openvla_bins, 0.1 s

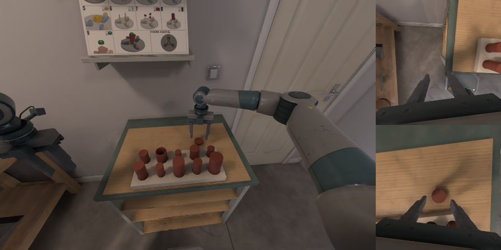R 66 67 737, 0 78 63, 99 10 -12, 77. L -458 160 453, 0 77 64, 96 -19 23, 56. Base. Camera 595, 0 -77 -64

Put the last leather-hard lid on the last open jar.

128 129 130 128 128 128 154 128 128 128 128 128 128 112 128 128 128
